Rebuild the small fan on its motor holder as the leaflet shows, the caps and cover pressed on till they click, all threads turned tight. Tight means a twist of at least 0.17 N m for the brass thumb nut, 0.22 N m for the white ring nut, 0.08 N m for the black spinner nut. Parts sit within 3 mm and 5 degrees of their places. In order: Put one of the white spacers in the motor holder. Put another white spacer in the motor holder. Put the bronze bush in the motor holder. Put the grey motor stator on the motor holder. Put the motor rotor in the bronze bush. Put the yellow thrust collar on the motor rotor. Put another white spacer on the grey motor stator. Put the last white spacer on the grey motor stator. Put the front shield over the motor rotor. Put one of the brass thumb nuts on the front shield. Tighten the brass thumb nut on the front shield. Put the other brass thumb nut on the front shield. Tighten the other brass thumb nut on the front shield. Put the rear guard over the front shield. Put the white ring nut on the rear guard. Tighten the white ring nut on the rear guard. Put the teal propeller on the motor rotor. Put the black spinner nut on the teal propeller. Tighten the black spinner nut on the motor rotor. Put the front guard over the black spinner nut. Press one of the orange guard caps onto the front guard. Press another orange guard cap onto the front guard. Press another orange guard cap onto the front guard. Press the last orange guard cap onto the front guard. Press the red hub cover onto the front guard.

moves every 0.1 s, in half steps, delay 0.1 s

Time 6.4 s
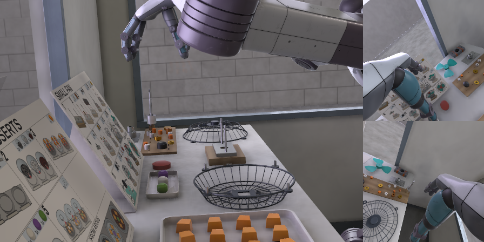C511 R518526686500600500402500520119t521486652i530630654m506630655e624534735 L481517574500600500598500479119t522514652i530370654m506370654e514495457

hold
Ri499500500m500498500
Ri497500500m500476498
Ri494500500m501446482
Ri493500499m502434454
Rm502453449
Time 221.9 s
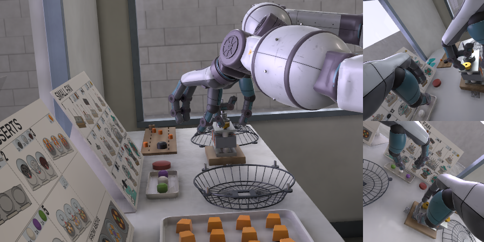C511 R529563571499600500400499496022t521531653i524593656m509554593e577502688 L503558540476594525566534433040t522472653i530412654m506412654e590528410

R454502514i499492498e500498502
R456500479i500498499
R471500448
R491500437i500501501
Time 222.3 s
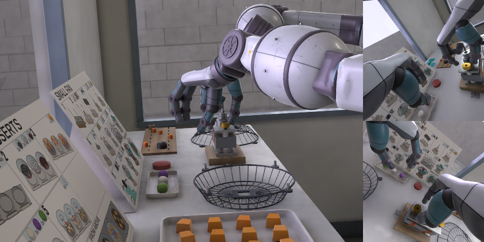C511 R521564573500600500400500496021t517527653i523584654m509554593e575501686 L503558541476594524566534433040t522472653i530412654m506412654e590527411

R516500440t507507500
R535502457t507511499e479490471
R547502492t503504500
R548498522t500501500
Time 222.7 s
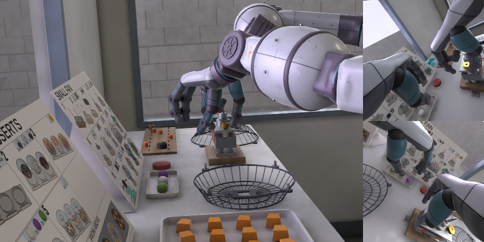C511 R525564563500600501400500496018t522531653i523585655m509554593e570500679 L503559540476594524566534433040t522472653i530412654m506412654e590528410

R531498549t499499500
R509500561
R477502557t499499500e539502548
R461504547 Le500504498
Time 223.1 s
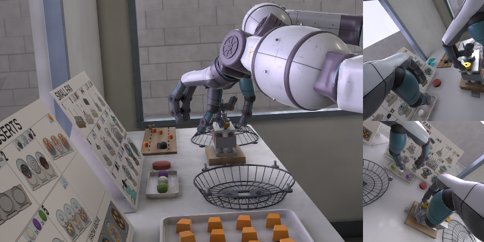C511 R530563570499600500400499496021t522531653i524592656m509554593e575501686 L503558540476594524566534433040t522472653i530412654m506412654e590528410

R454500514i499492498
R456500479i500498499e477500475
R469496449e462490454 Le500500500
R491500437e458490446
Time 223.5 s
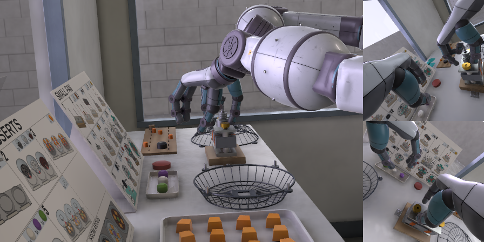C511 R522564574500600500400500496019t521530653i523584654m509554593e577502688 L503558541476594524566534433040t522472653i530412654m506412654e589528410

R518504440t507508499i500501500e464498454
R533500458t506511499e478492469
R549502491t502504500e500496500
R547498524t500501500
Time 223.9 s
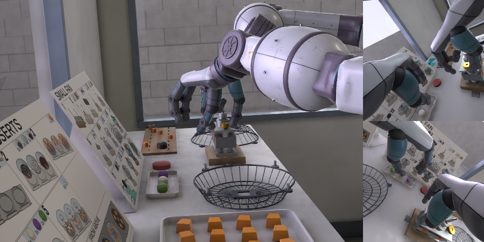C511 R525564563500600501400500496018t522532653i523585654m509554593e570500679 L503558540476594524566534433040t522472653i530412654m506412654e589528410

R531498549t499499500
R509502561
R479502556t499499500e539504548
R461506547i498493499 Le500502500
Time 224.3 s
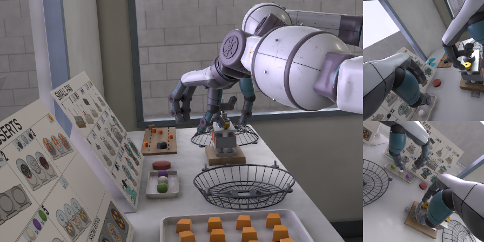C511 R529563571499600500400499496022t522531653i524593655m509554593e577502689 L503558540476594525566534433040t522472653i530412654m506412654e590528410

R454502514i499492499
R454504480i500497500e475504472
R469496449500500500500i500499500e461490450
R491500437i500501500e458492444
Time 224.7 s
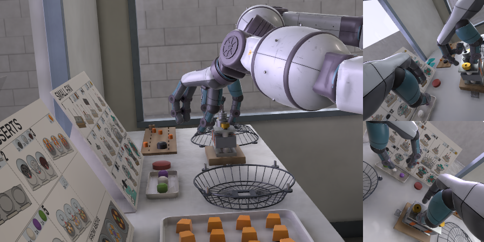C511 R522564574500600500400500496019t521530653i523584654m509554593e577502688 L503558541476594524566534433040t522472653i530412654m506412654e589528411

R518500440t508508500e466490453
R533500458t507511499
R549504491t502504500
R546500522t499500500
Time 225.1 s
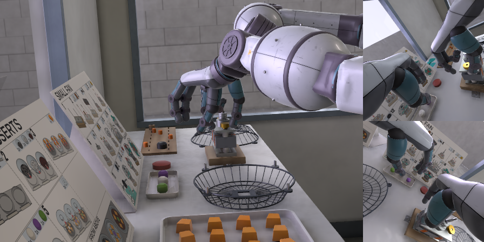C511 R525564563500600501400500496017t522532653i523585654m509554593e570501679 L503558540476594524566534433040t522472653i530412654m506412654e590528410

R531500549t499499500
R509500561t499499500e544502557
R479500556
R463502547i499492499
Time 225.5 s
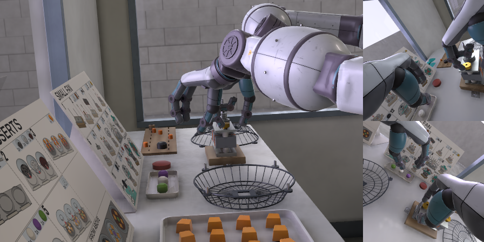C511 R529564571499600500400499496022t522531653i523593655m509554593e577501689 L503558540476594524566534433040t522472653i530412654m506412654e590529410

R454500514i500492499
R454500480i500498500
R469502449e462492454
R491502437i500501500
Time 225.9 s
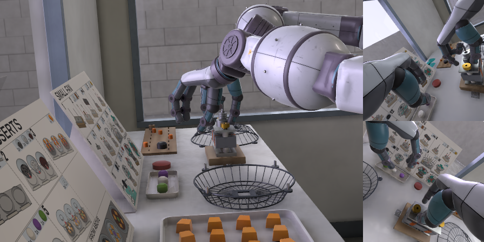C511 R521564573501600500400501496022t517527653i523585655m509554593e575502686 L503558541476594524566534433040t522472653i530412654m506412654e589528411

R516500440t507507500
R535502457t507511499
R547500492t502504499
R548500522t500501500e518498523
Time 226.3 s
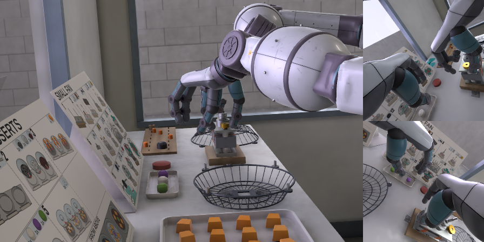C511 R525564563500600500400500496018t522531653i523585654m509554593e570501679 L503559540476594524566534433040t522472653i530412654m506412654e590528410

R531500549t499499500e536494546
R509500561
R479500556
R461502547i498493499
